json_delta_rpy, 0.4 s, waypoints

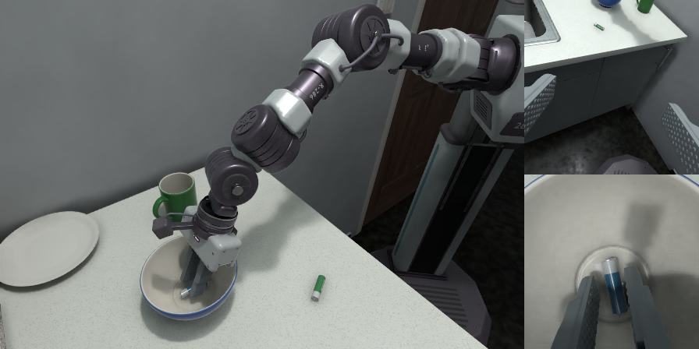R 541 -725 23, 30 -30 -91, -71 -70 0, 25. L 358 23 286, 13 -86 -49, -99 -16 1, 104. Camera 854 -561 536, -78 -10 -62, -13 99 1

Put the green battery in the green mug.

{"right": {"position": {"x": -11.9, "y": 46.8, "z": 67.9}, "rotation": {"roll": 0.1, "pitch": 1.5, "yaw": 8.2}, "grip": 0.27}, "left": {"position": {"x": -0.8, "y": 0.8, "z": 0.3}, "rotation": {"roll": -0.1, "pitch": -0.1, "yaw": 0.0}}}
